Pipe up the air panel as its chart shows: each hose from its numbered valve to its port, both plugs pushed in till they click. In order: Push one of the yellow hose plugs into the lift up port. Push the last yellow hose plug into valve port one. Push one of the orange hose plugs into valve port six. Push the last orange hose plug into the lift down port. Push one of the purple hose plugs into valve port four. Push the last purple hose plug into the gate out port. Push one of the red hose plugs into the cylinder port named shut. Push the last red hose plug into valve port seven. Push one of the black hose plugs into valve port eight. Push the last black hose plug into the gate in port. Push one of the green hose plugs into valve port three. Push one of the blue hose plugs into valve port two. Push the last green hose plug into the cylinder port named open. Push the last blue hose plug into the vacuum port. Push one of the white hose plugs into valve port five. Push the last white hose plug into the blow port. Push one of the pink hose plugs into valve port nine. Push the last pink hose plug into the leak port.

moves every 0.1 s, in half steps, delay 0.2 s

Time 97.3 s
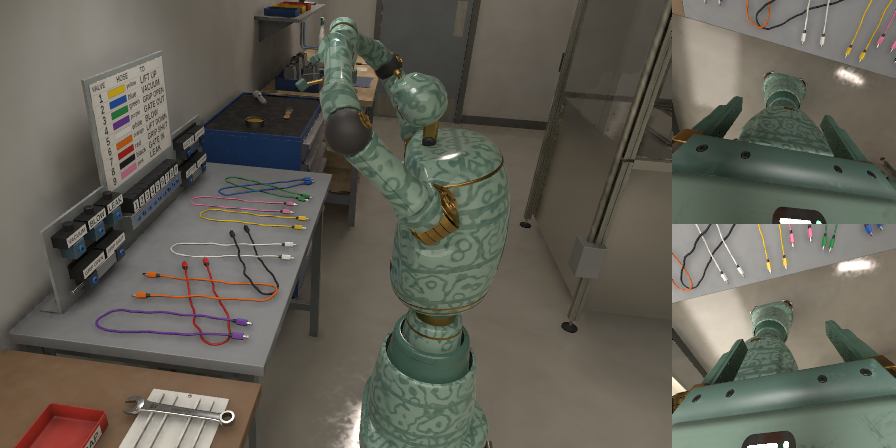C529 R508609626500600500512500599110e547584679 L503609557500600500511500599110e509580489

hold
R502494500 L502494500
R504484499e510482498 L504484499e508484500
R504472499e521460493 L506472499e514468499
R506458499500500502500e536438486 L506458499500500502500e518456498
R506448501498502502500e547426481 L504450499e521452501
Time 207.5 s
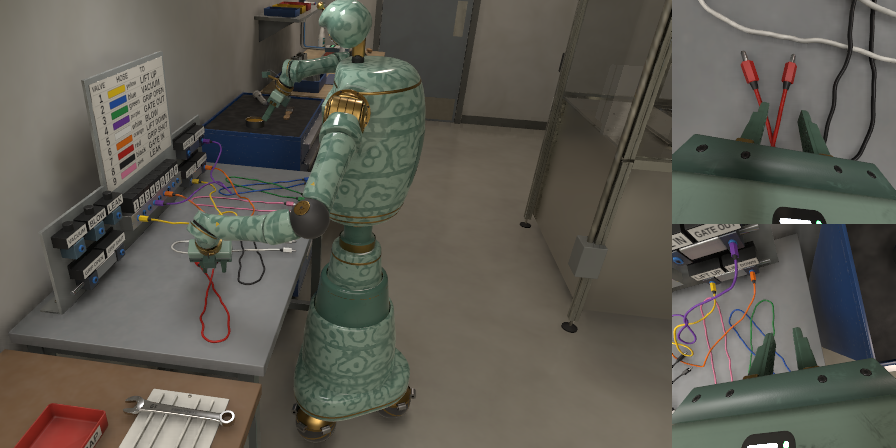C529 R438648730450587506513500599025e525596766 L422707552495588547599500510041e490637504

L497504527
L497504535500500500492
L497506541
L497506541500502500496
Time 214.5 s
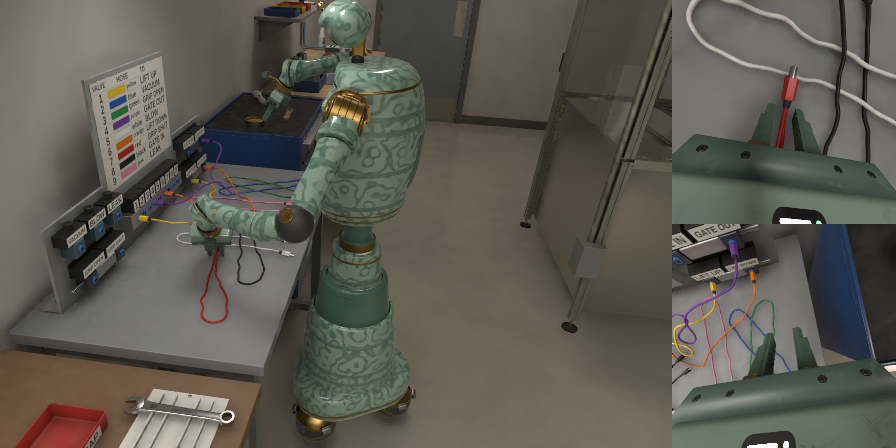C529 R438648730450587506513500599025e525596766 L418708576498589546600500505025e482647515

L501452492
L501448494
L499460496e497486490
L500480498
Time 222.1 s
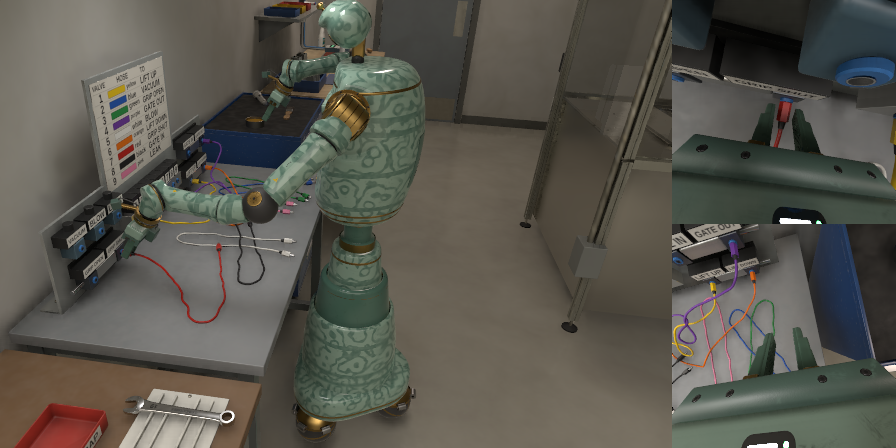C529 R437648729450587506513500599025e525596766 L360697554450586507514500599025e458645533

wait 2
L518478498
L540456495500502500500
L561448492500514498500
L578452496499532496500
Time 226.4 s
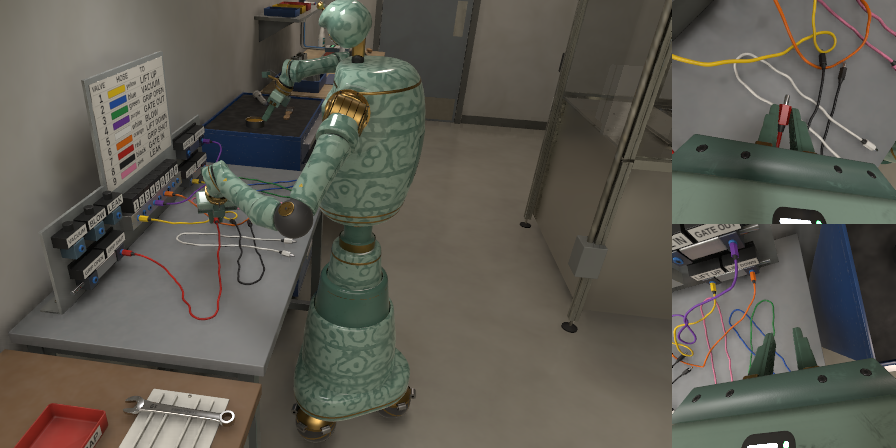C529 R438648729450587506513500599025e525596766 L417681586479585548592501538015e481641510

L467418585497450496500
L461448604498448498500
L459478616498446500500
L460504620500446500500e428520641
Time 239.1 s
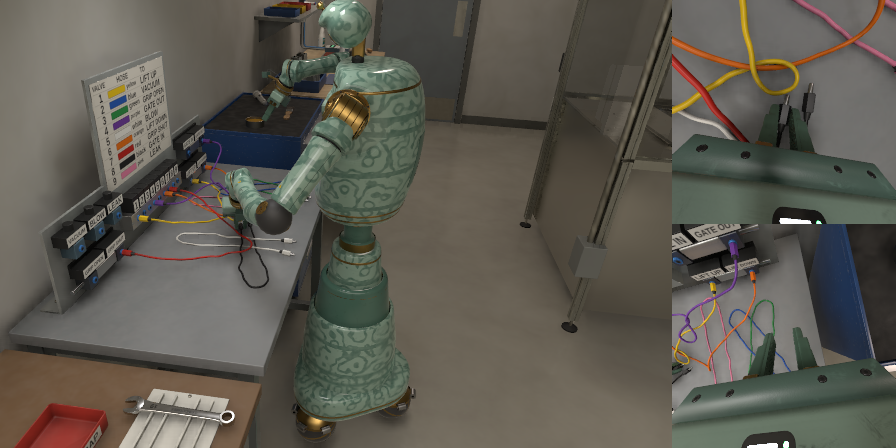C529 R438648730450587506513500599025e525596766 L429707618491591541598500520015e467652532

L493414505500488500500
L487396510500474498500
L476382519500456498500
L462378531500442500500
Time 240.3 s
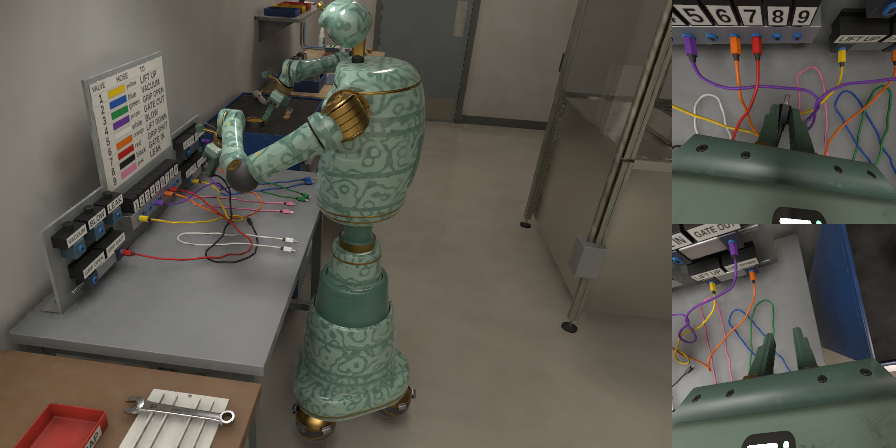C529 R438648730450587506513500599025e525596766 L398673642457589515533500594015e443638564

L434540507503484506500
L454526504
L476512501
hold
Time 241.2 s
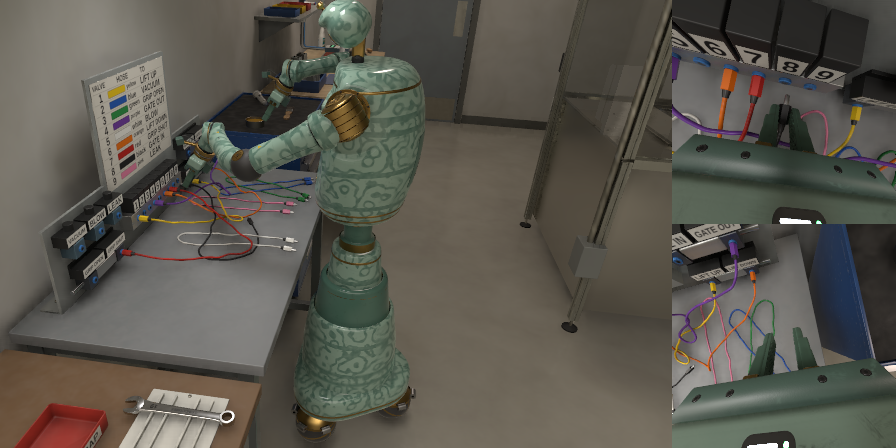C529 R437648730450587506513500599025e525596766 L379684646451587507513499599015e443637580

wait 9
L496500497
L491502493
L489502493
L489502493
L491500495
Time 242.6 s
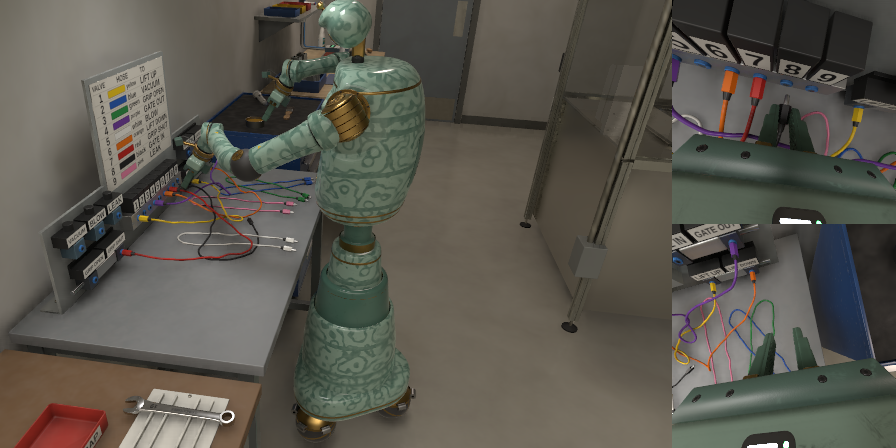C529 R438648730450587506513500599025e525596766 L378685645451587507513499599015e443637579

L492498499
L490498501
L490500501
L490500501
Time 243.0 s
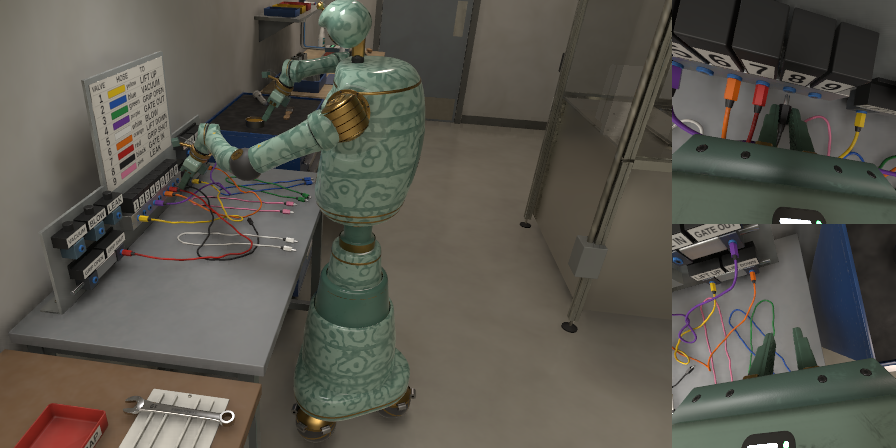C529 R437648730450587506513500599025e525596766 L376685644451587507513499599015e443636580

L490498501
L490500499
hold
hold
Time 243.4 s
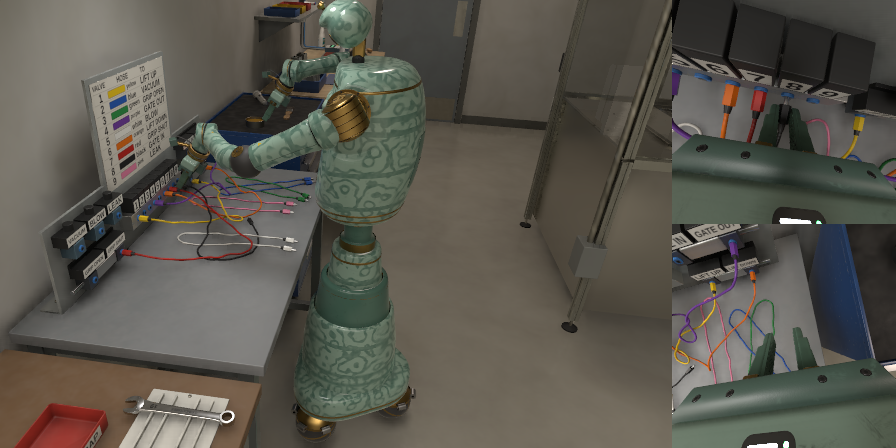C529 R438648730450586506513500599025e525596766 L374685645451587507513499599015e443635581

hold
L490500499
L482500500
L474500501
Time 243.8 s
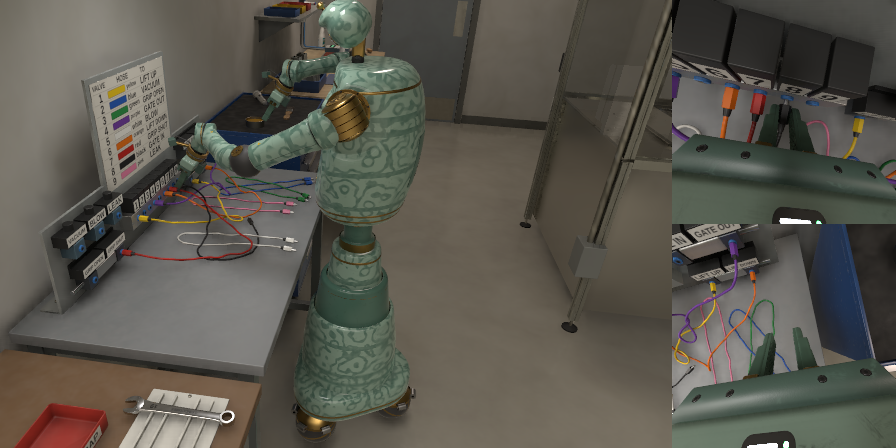C529 R438648730450587506513500599025e525596766 L374685645451587507513499599015e443635582

L470500502
hold
hold
L488500500
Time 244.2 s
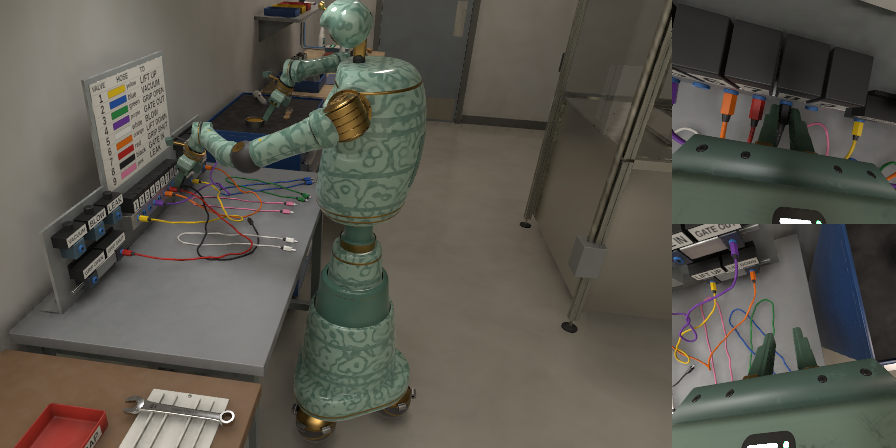C529 R438648729450586506513500599025e525596766 L372685645452588507513499599015e442633585

L496500499
L502500498
L506500497
hold
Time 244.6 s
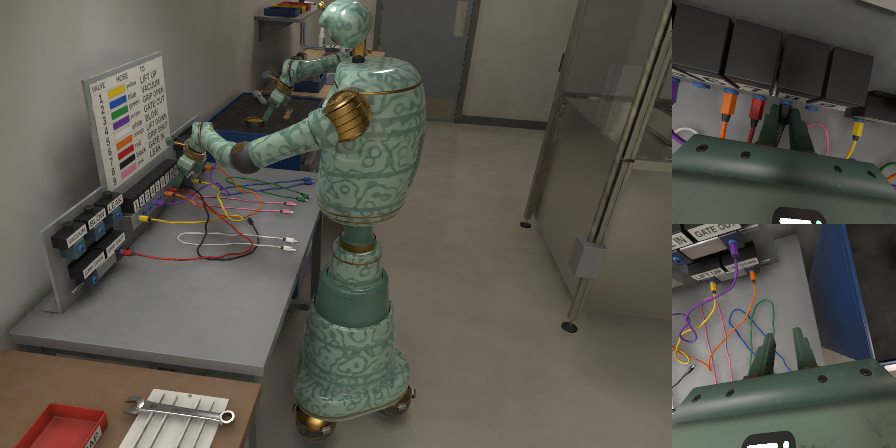C529 R438648729450586506513500599025e525596766 L372685645452587507513499599015e442634584

L506500499
hold
hold
hold
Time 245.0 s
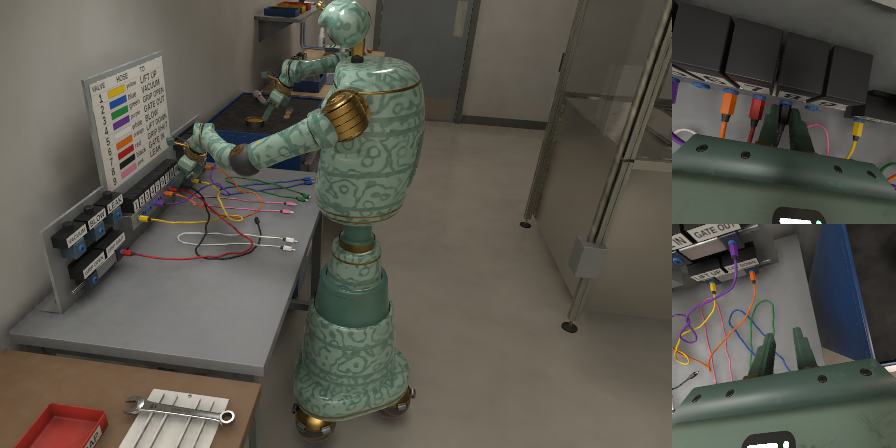C529 R437648730450587506513500599025e525596766 L372685645450586507513499599015e442634583

hold
L506500497498500498510
hold
hold
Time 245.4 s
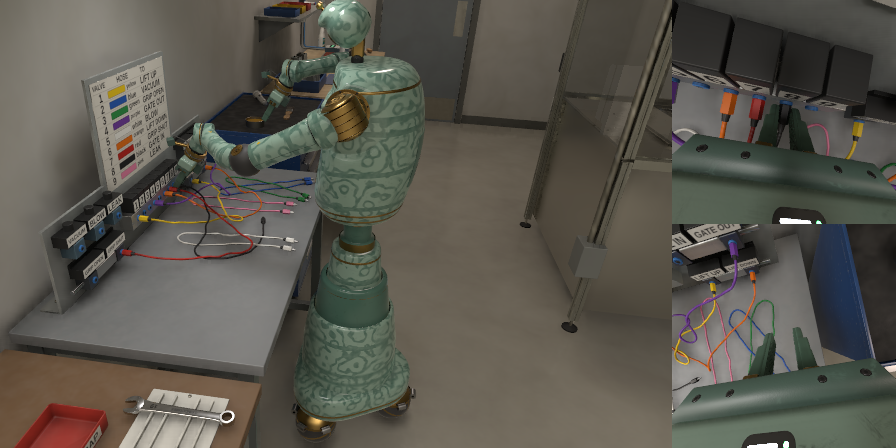C529 R437648730450587506513500599025e525596766 L372685645450586507513499599015e443634583

hold
hold
hold
L502498500
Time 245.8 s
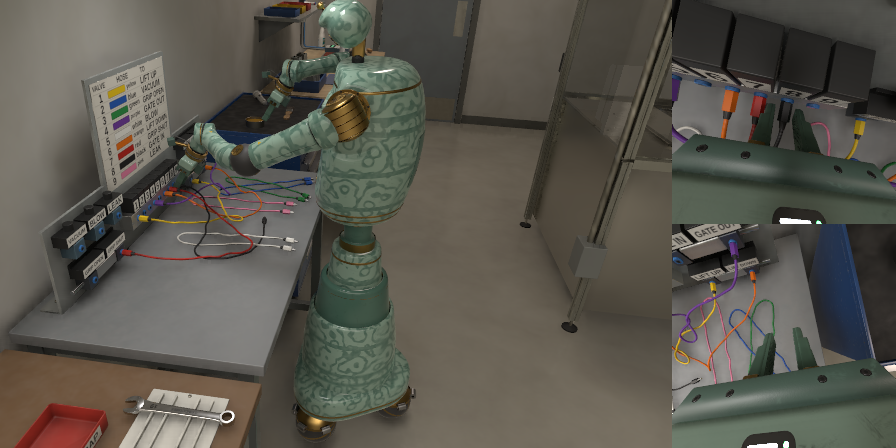C529 R438648729450587506513500599025e525596766 L373685645451587507513500599025e443634583

hold
hold
R519518518498500486500 L516478498
R543538537496500470500 L536458495500502500500
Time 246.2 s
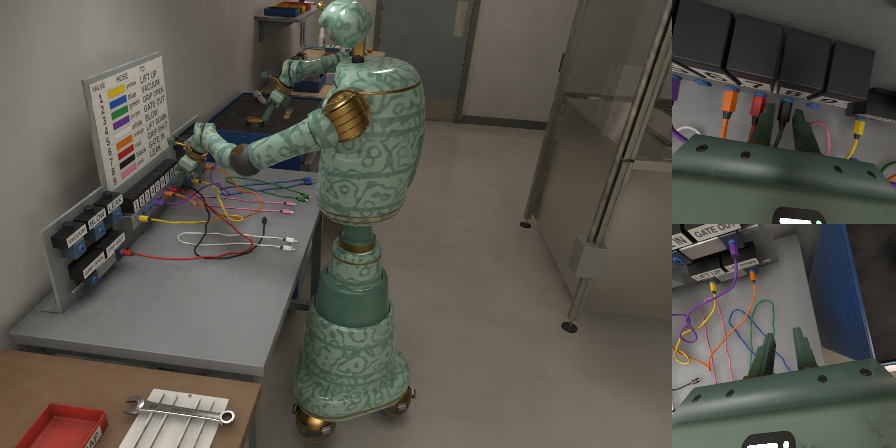C529 R438648730450587506513500599025e525596766 L373685645451587507513500599025e443634583

R578548542495500460500 L560450494500512498500e498508452
R608548540494500454500 L580452491499524496500e498510440
R628546535494500456500 L601468487499542494500
R635542532497500464500 L616488480497560490500
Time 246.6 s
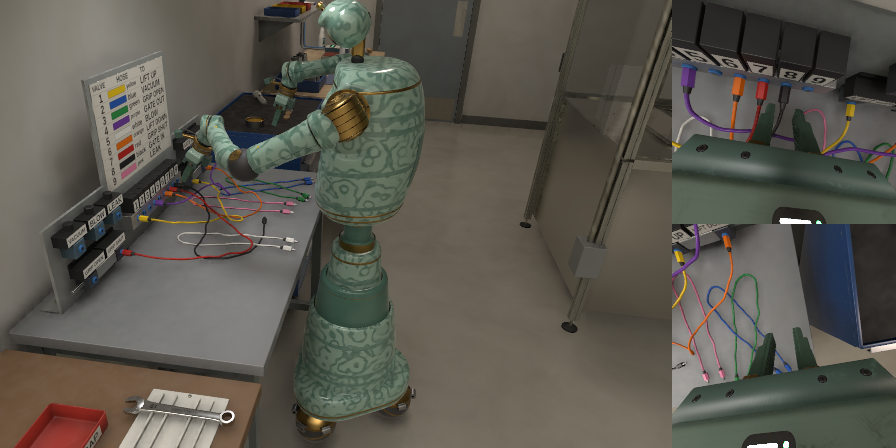C529 R449656737471596503513500599025e529597766 L382676644452587510519500598025e442636577

R637540528499500478500e613522473 L624506475495572491500
R635536526499500494500e641526451 L625520471495576495500
R634534524501500510500e672536414 L627530469497580496500
R628528519503500522500 L621532470500578498500
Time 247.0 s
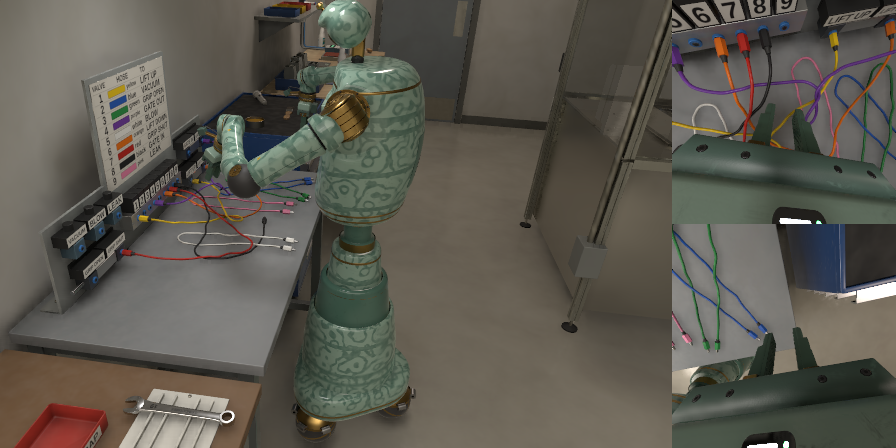C529 R477666744490600501513500599025e548601763 L406675640464589527560500580025e445640559

R596520509503500526500 L596530475502560500500
R563512506505500522500 L566522481504542499500
R547512506503500520500e562474421 L550522485504532499500
R545512506503500520500e544396452 L549522487504530499500
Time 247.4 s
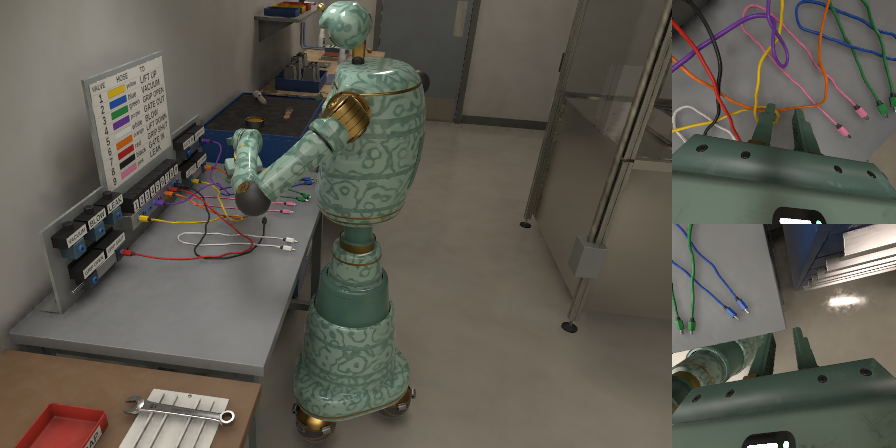C529 R499670747476597502513501599025e583609740 L427680634478589540589501546025e452645543

R549508506503500522500e513338480 L553524487502530500500
R549506504503500524500e482328498 L556532484502528500500
R545506504503500524500e461356507 L556538482504526499500
R535504505502500518500e465410509 L547544486504520499500
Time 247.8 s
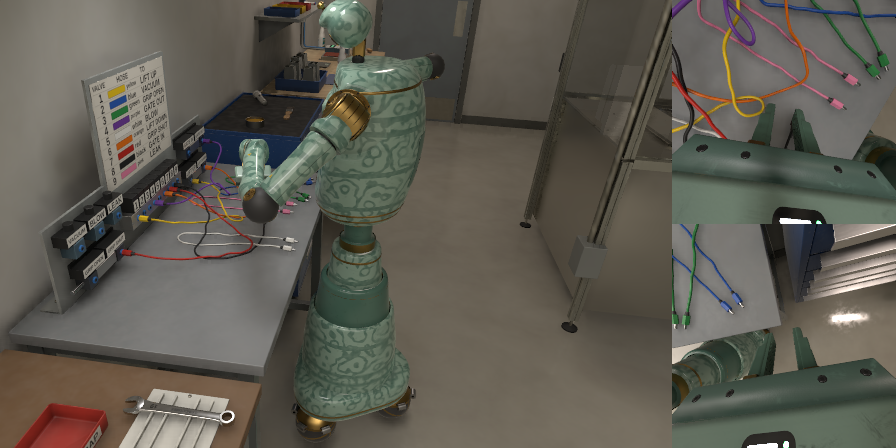C529 R509673748462592504513501599025e593591728 L438685631488588546597501523025e458646535

Re483464506 L531548490
R504500501501500504500 L518536496
L506516497
R500500500
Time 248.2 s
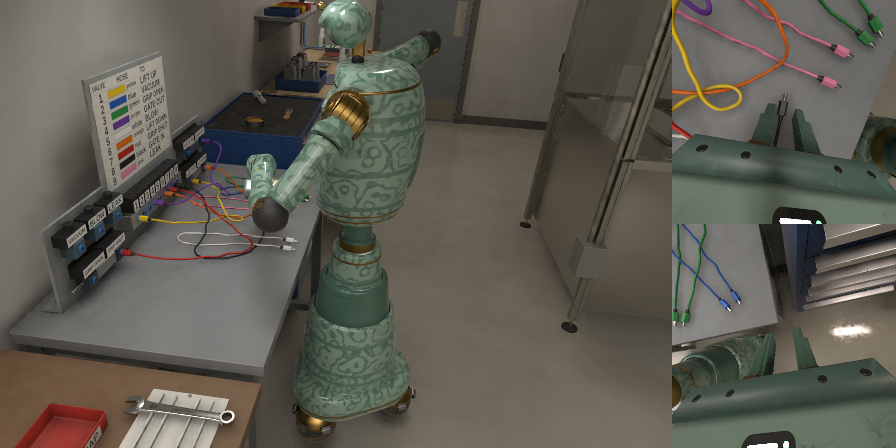C529 R516673749451587506513500599025e587570729 L448695628495587549600500510025e465649530

hold
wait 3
L500498502
hold
hold
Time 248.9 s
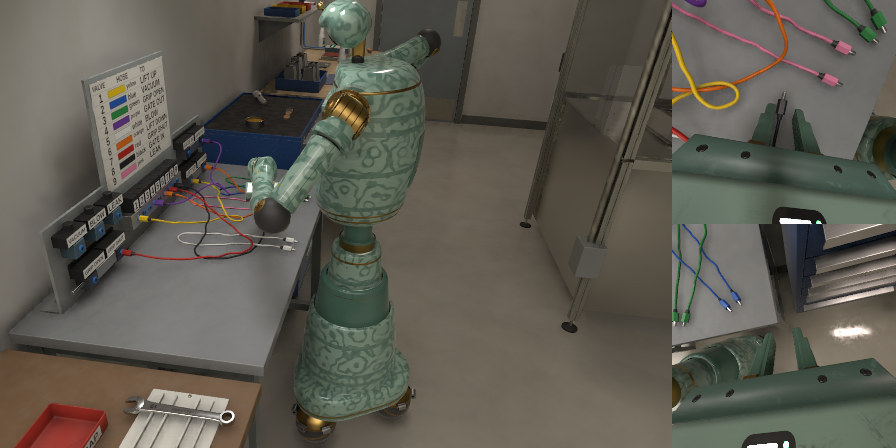C529 R516674749450586506513500599025e587570729 L448696628495587549599500510025e466650530

L500502502
L499518506
L498534512502502500500
L498542512
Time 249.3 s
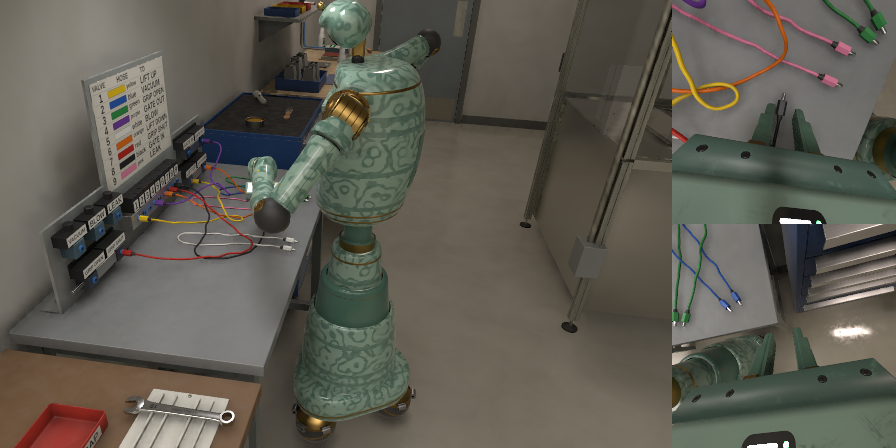C529 R516674749450586506513500599025e587570729 L448697629495587549599500510025e466650531

L499540508
L499532504
L500524502
hold
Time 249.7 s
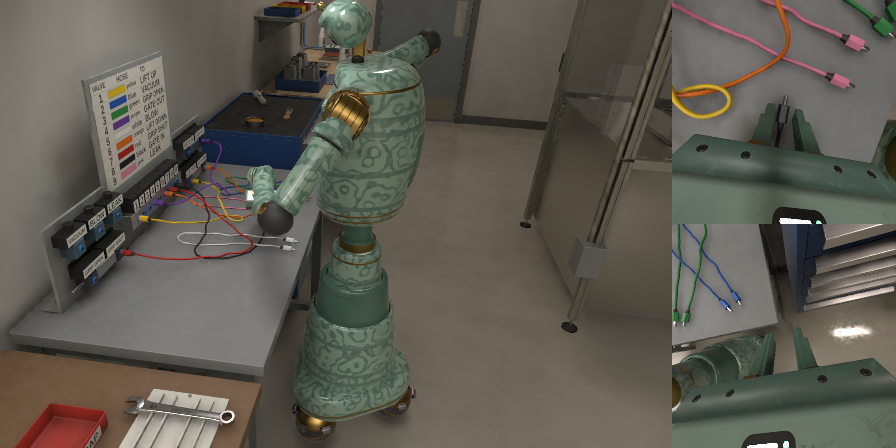C529 R516674749450586506513500599025e587570729 L447705631496586550600500509025e468653533

L500504498
hold
L500500500500500500474
hold
hold
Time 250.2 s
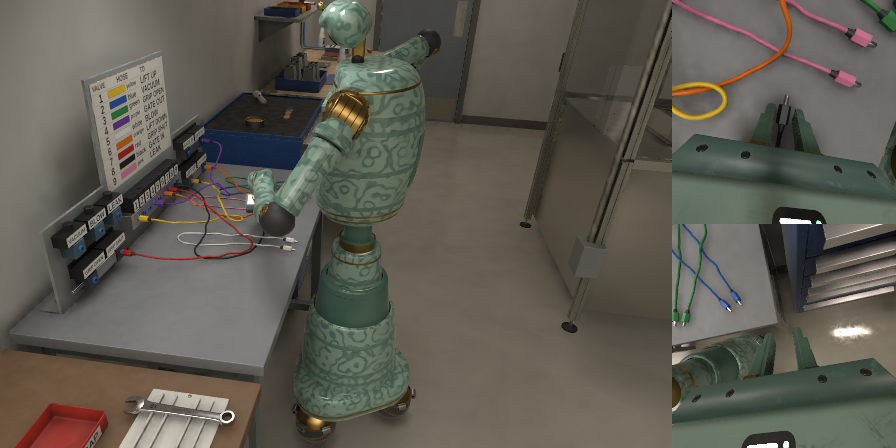C529 R516674749450586506513500599025e587570729 L448708631496586550600500509025e469654534

hold
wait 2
L498474500
L496448499500498500500
L491434493494490501500
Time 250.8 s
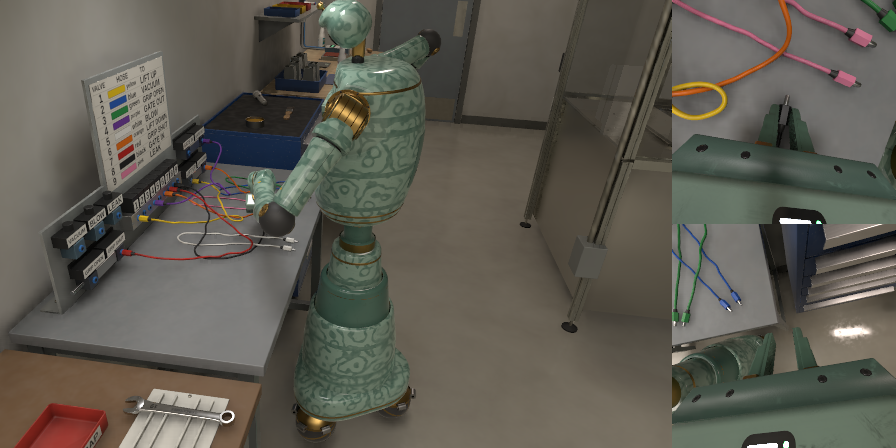C529 R516674749450586506513500599025e587570729 L448708631496586550600500509015e469654534

L483428490486478498500
L463424481475462493500
L441426467466446488500
L425442453464434485500
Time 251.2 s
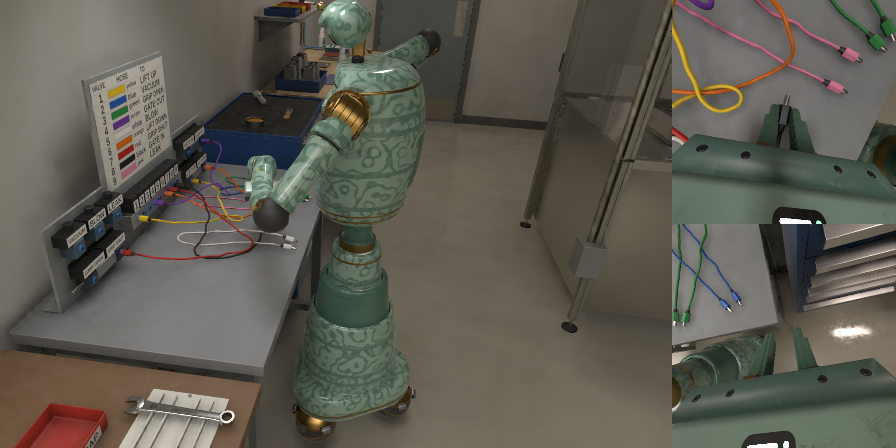C529 R516674749450586506513500599025e587570729 L446697630493588547599500515015e464651534

L418460444465428480500
L421466436471426480500
L428462429480422483500
L436460426488420487500
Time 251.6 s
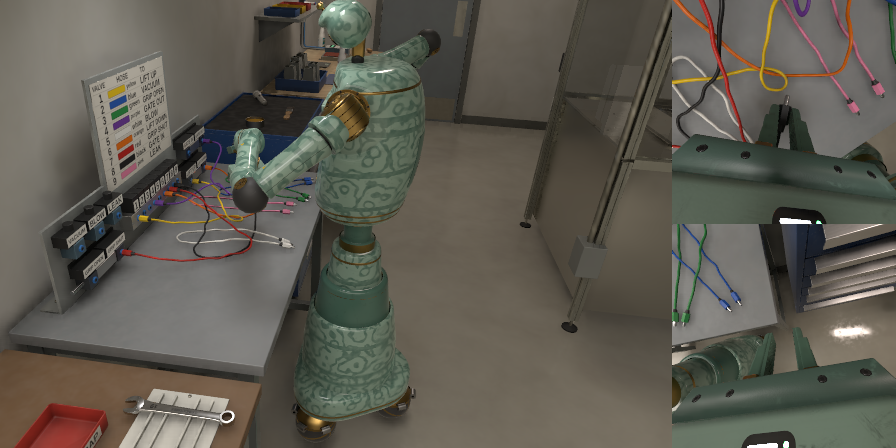C529 R516674749450586506513500599025e587570729 L431683621488598518581499559015e450640540

L439458423495418495500
L443458419501418506500
L449456418502420518500
L454454413500422528500e521466445
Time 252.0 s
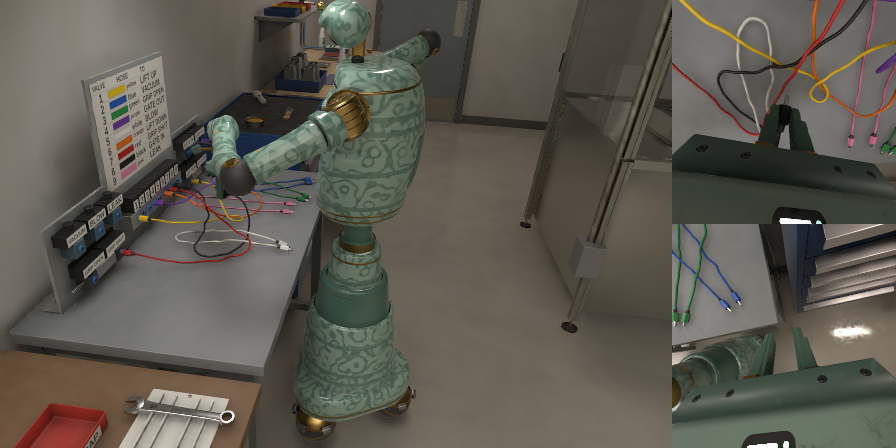C529 R516674749450586506513500599025e587570729 L417674605492600503533500594015e445626535

L461450406496426533500e523466448
L475450400491432536500
L487450399485436536500
L500456411484448528500
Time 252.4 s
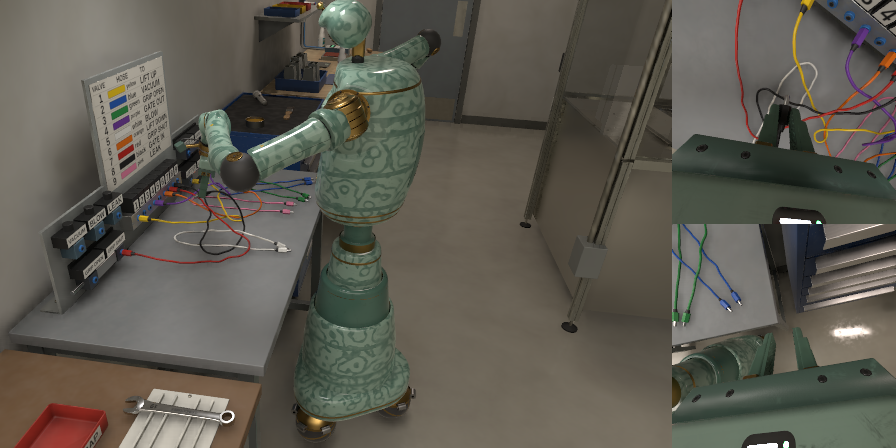C529 R516674749450586506513500599025e587570729 L407664586475597494476500597015e449618523

L509466432487464520500
L509482460491480509500
L504494487
hold
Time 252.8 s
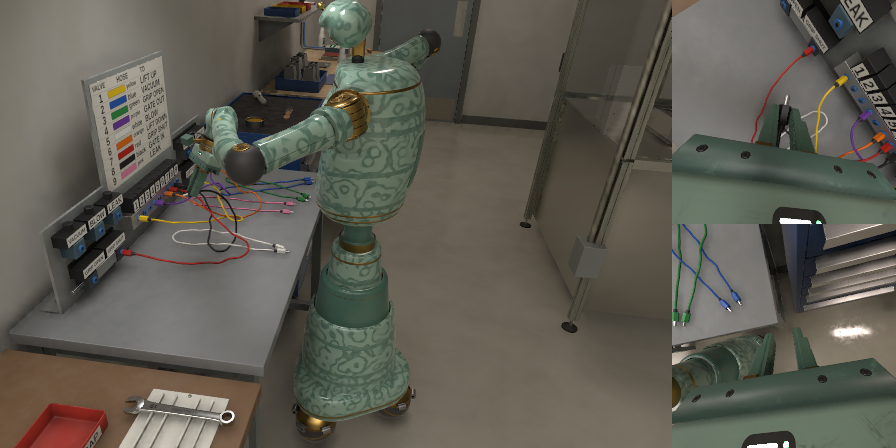C529 R516674749450586506513500599025e587570729 L405656569461588474443499582015e453610515

hold
hold
hold
hold
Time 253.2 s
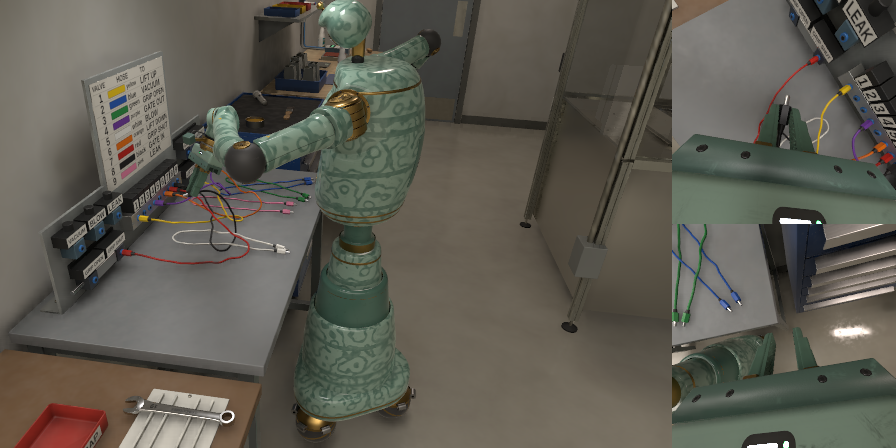C529 R516674749450586506513500599025e587570729 L406654566461587469439500579015e453609515

L502502500
hold
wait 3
B500499496
B500499487
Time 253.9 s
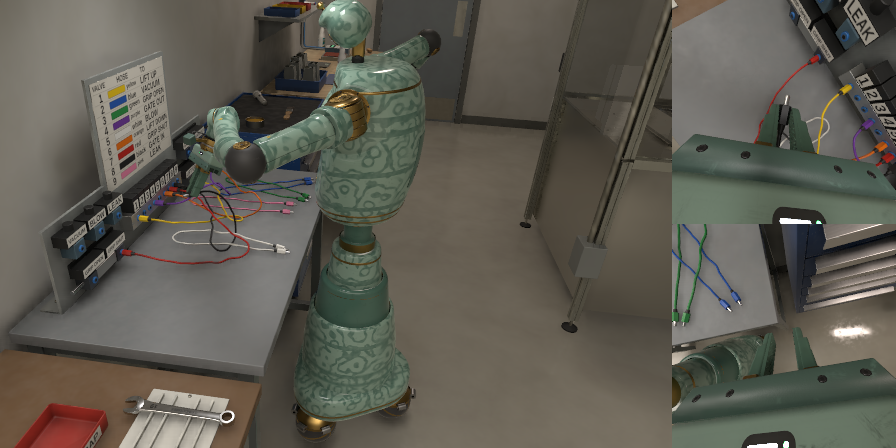C529 R516674749450586506513500599025e587570729 L406655566461587469439500579015e453609515

L500498500 B501499476
B501498465
B501497454
B501496445
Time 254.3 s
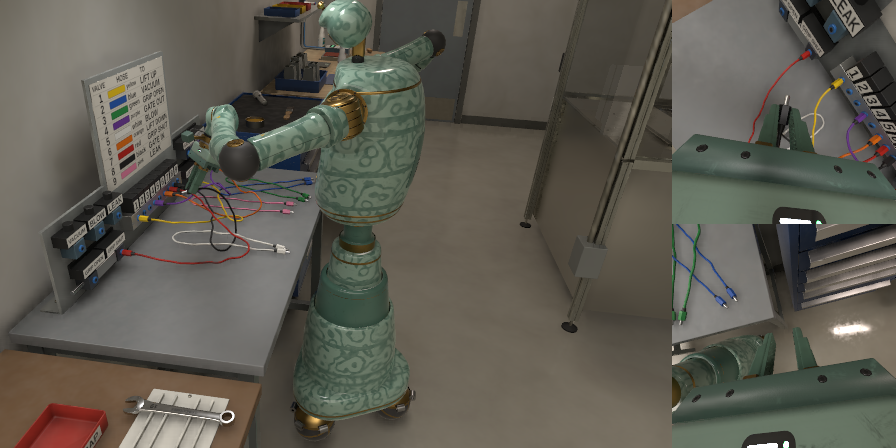C529 R521674750450586508517500599025e590570727 L404655571460587471442500581015e449609518

B501495437
B501495430
B502495426
B502495422
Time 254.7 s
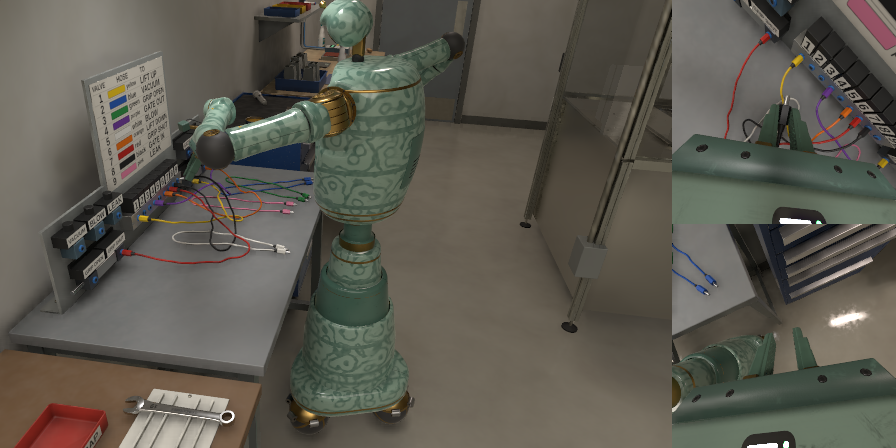C529 R544674751453586517535500594025e606570718 L396655597455587479458500591015e433609534

B501495421
B501495422
B502495424
B502495428
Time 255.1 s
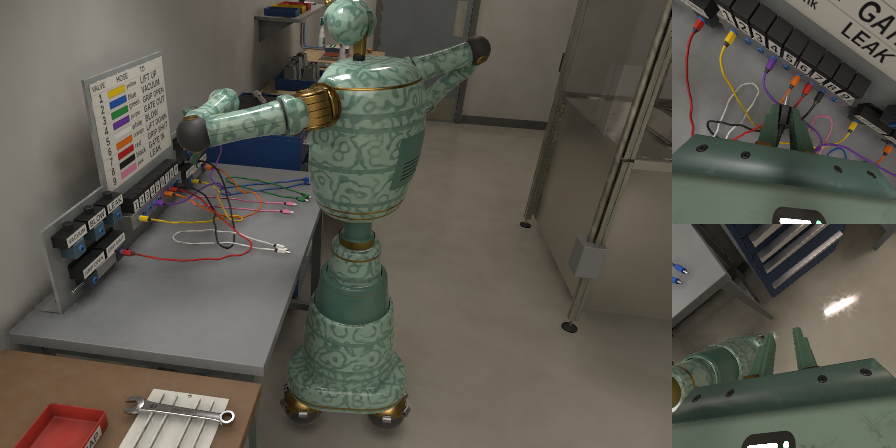C529 R572674747458586528555500583025e624570700 L392655630452587490480501598015e414609560

B501495435
B501496441
B501497451
B501497460
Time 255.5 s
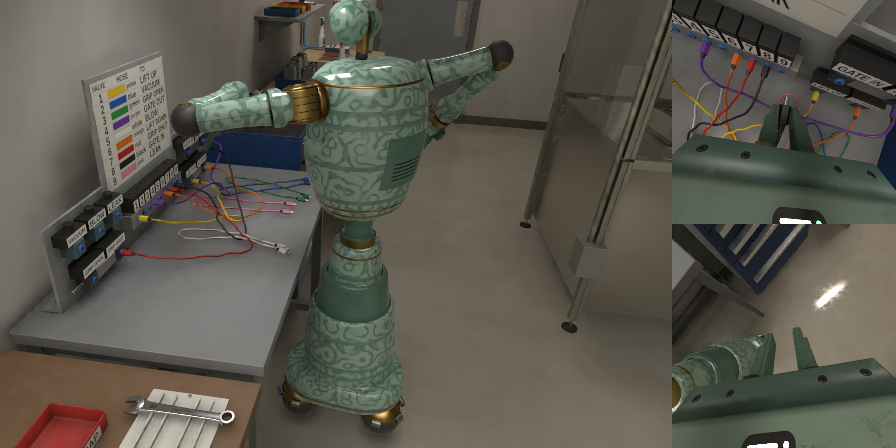C529 R593674738464586535570500571025e638570680 L395655658450587499499501600015e402609589

B501498472
B501499483
hold
hold
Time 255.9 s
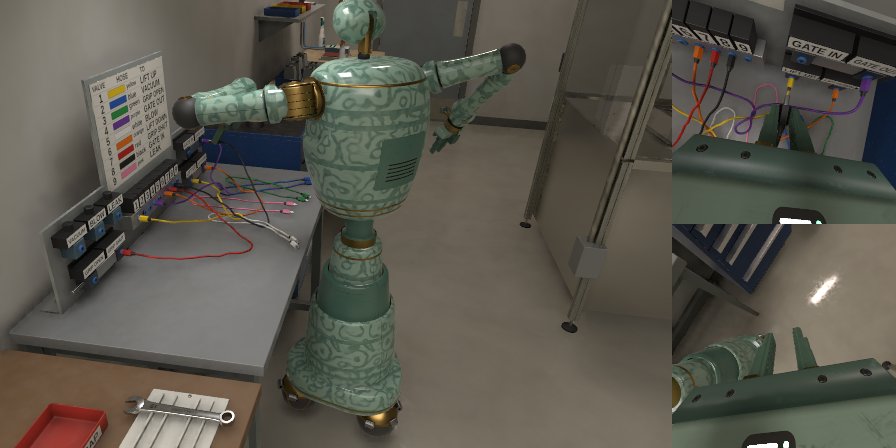C529 R607674730469586539579500562025e643570667 L400655676451587505511501599015e398609606

hold
hold
hold
hold
L480520510
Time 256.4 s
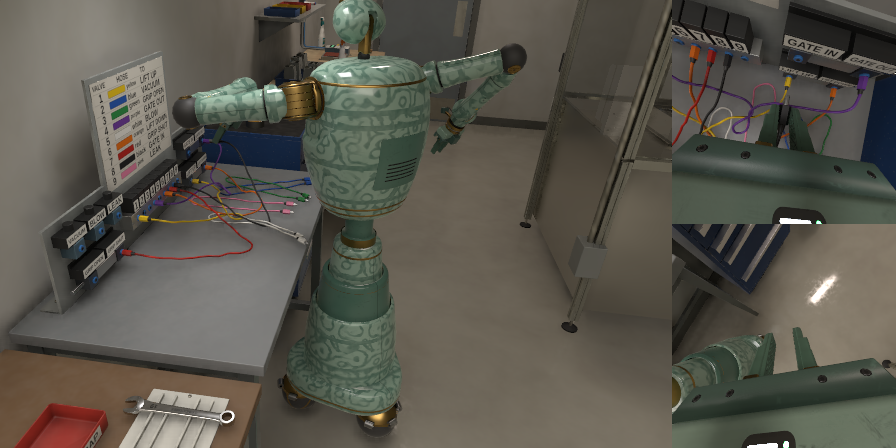C529 R607674730469586540579500561025e643570666 L400655677451587506512500599015e398609608

L460544519
L446558527
L441558527502502501500
L447546520
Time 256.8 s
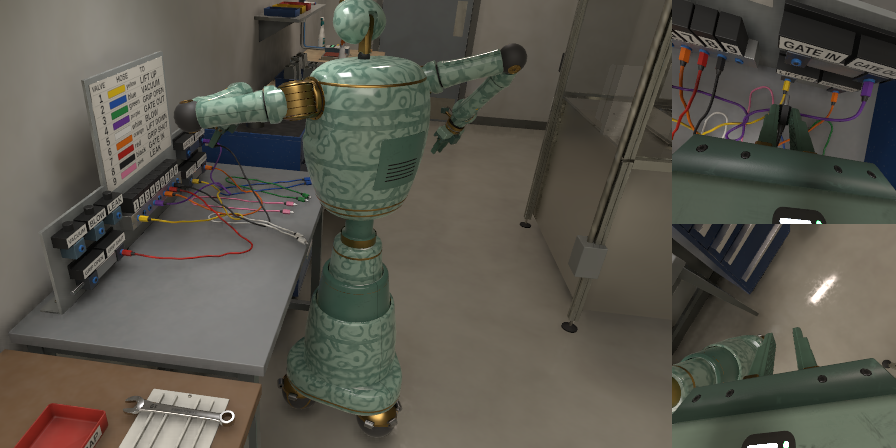C529 R607674730469586540579500562025e643570666 L395661679451587505511501599015e398612608

L459528511
L478512506
L493504502
hold
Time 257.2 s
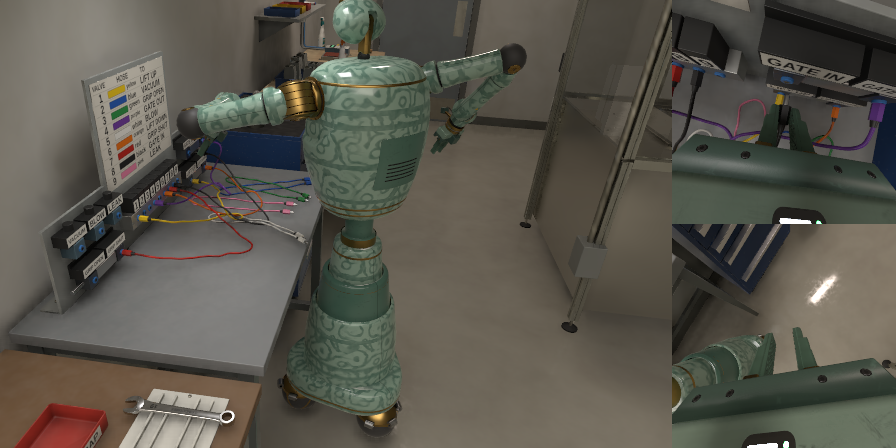C529 R607674730469586540579500562025e643570666 L385669683451587505512501599015e400618609

hold
L500498500
hold
L499498502
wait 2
L502498501
hold
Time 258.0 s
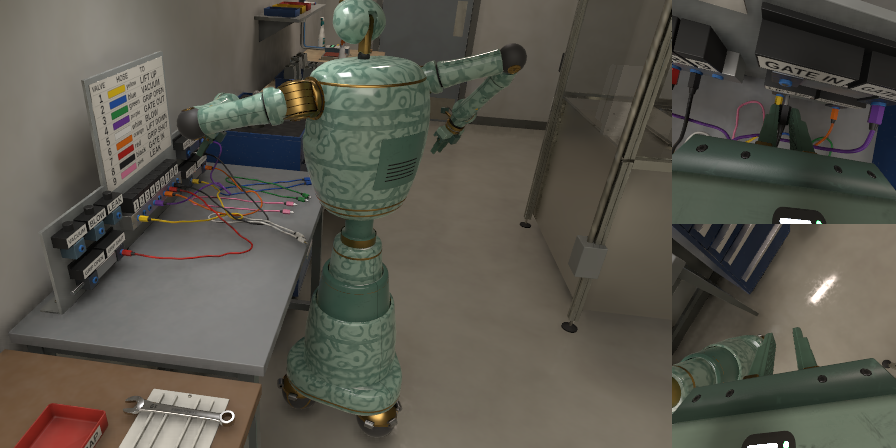C529 R607674730469586540579500562025e643570666 L384670684451587506512500599015e400618609

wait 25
L495500496
L491500493
L489500491
L489500494
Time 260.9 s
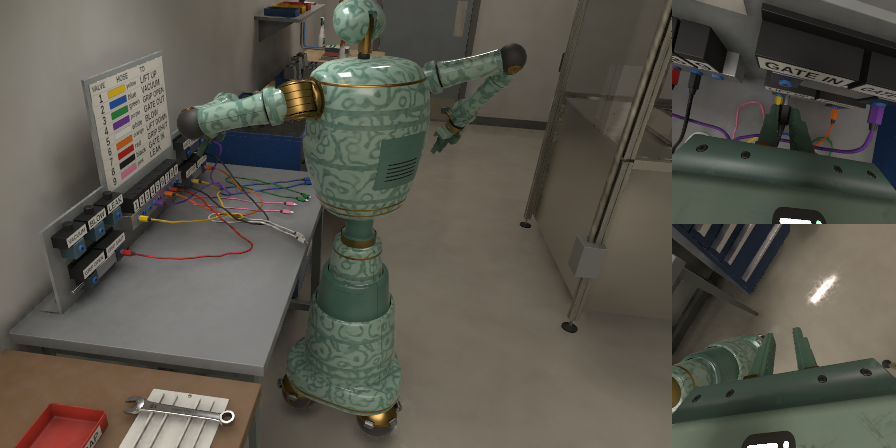C529 R607674730469586540579500562025e643570666 L383670683451587506512500599015e400618609

L490498497
L491498498
L492498501
L489500501
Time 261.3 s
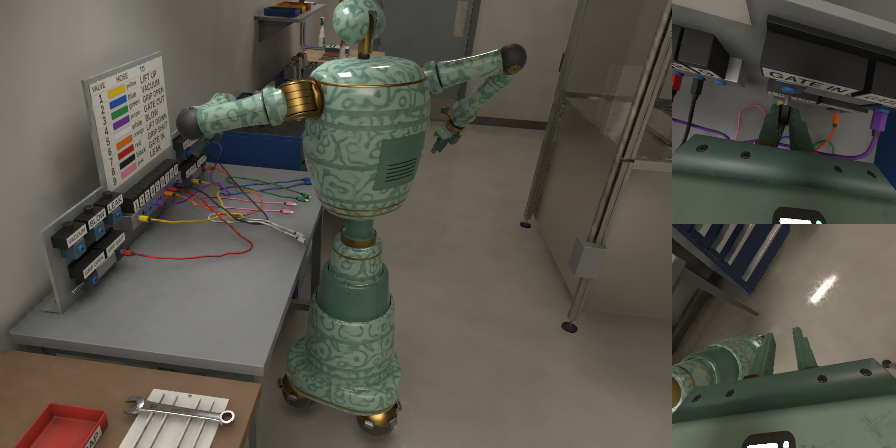C529 R607674730469586540579500562025e643570666 L381670682451587506512500599015e400618607

L489500501
L489498501
L490500500
hold
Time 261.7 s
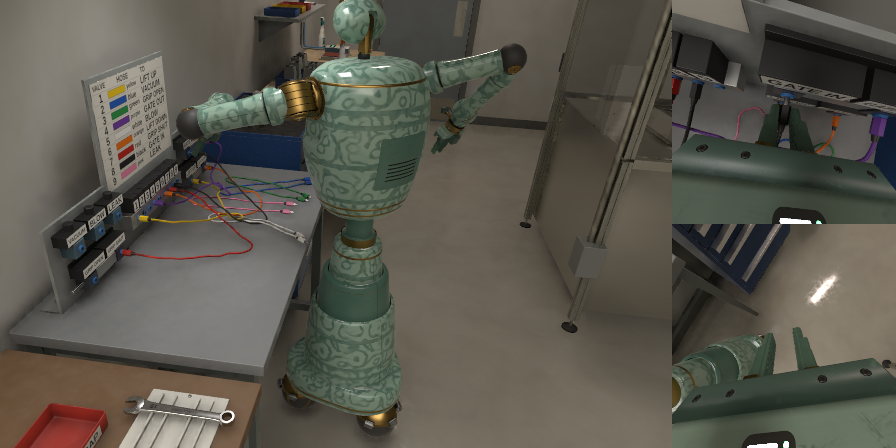C529 R607674730469586540579500562025e643570666 L379670683451587506513500599015e400618607

hold
L484500501
L476500502
L473500502
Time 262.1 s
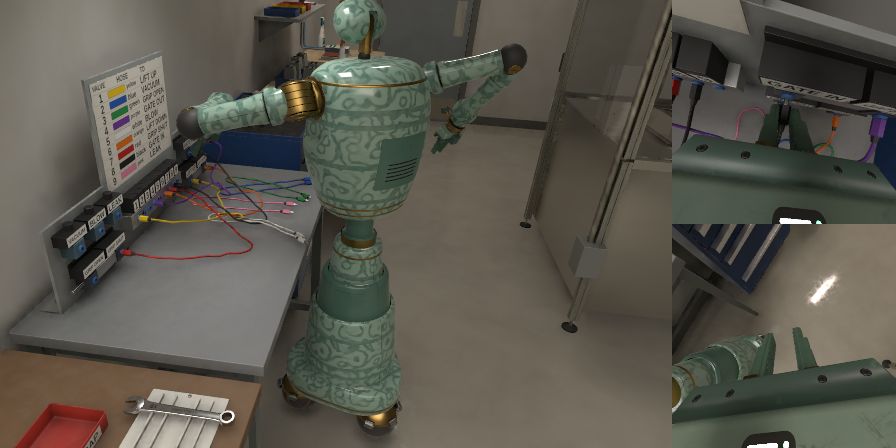C529 R607674730469586540579500562025e643570666 L379670683451587506512500599015e400618607

L469500504
L470500502
hold
L487500500
